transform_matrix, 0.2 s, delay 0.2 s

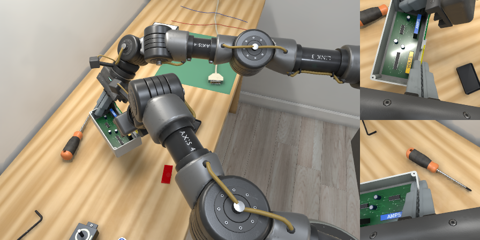R 844 -87 113, 47 49 -73, 75 -66 4, 2. L 716 -38 144, 42 -40 -81, -65 -75 3, 1. Camera 458 441 747, 17 -64 -75, -97 -24 -1
right matrix: 0.464 0.753 0.467 0.844 0.570 -0.657 0.494 -0.087 0.678 0.037 -0.734 0.113; gripper: 0.002
left matrix: 0.629 -0.655 0.420 0.716 -0.518 -0.755 -0.402 -0.038 0.580 0.035 -0.814 0.144; gripper: 0.001

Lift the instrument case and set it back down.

right matrix: 0.465 0.754 0.465 0.844 0.569 -0.656 0.495 -0.088 0.678 0.034 -0.734 0.114; gripper: 0.000
left matrix: 0.628 -0.656 0.419 0.716 -0.519 -0.754 -0.402 -0.039 0.580 0.035 -0.814 0.136; gripper: 0.000
